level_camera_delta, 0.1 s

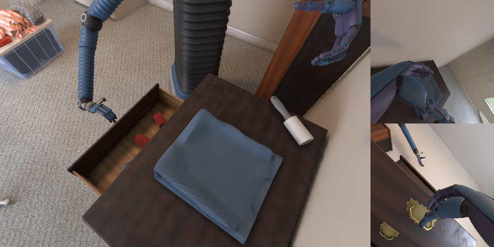R -400 929 590, 76 38 -53, 32 -92 -21, 37, tips 15 14 144, 23 67 142, 6 66 141, -10 66 137. L 300 274 426, -94 12 -33, -35 -40 84, 116, tips 15 27 139, 23 -111 142, 6 -111 142, -11 -112 137. Camera 1007, 1 85 52, 100 -1 0

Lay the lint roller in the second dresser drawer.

R510451508499497506518t500489499i500509501m501511502r500511500 L500499499500499500500
